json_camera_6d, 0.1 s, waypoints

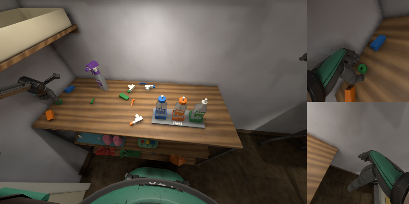R 545 -121 341, 1 63 78, 28 -75 60, 96, tips 15 -12 123, 21 106 124, 4 106 125, -13 107 122, -28 104 102. L -645 -18 677, 1 62 78, 82 44 -36, 48, tips 15 -15 124, 24 -78 125, 6 -78 125, -10 -40 66, -21 -39 59. Base. Camera 548, -1 -62 -78
{"right": {"position": [0.545, -0.121, 0.341], "rotation": [-0.961, -0.210, 0.181, 0.277, -0.751, 0.600], "gripper": 0.096, "thumb": [0.015, -0.012, 0.123], "index": [0.021, 0.106, 0.124], "middle": [0.004, 0.106, 0.125], "ring": [-0.013, 0.107, 0.122], "little": [-0.028, 0.104, 0.102]}, "left": {"position": [-0.645, -0.018, 0.677], "rotation": [0.567, -0.648, 0.508, 0.823, 0.438, -0.361], "gripper": 0.048, "thumb": [0.015, -0.015, 0.124], "index": [0.024, -0.078, 0.125], "middle": [0.006, -0.078, 0.125], "ring": [-0.010, -0.040, 0.066], "little": [-0.021, -0.039, 0.059]}, "base": [0.000, 0.000, 0.000]}

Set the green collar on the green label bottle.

{"right": {"position": [0.545, -0.121, 0.342], "rotation": [-0.961, -0.210, 0.182, 0.277, -0.752, 0.598], "gripper": 0.096, "thumb": [0.015, -0.012, 0.123], "index": [0.021, 0.106, 0.124], "middle": [0.004, 0.106, 0.125], "ring": [-0.013, 0.107, 0.122], "little": [-0.028, 0.104, 0.102]}, "left": {"position": [-0.645, -0.011, 0.684], "rotation": [0.567, -0.648, 0.508, 0.823, 0.438, -0.361], "gripper": 0.048, "thumb": [0.015, -0.015, 0.124], "index": [0.024, -0.078, 0.125], "middle": [0.006, -0.076, 0.125], "ring": [-0.010, -0.040, 0.066], "little": [-0.021, -0.039, 0.059]}, "base": [0.000, 0.000, 0.000]}
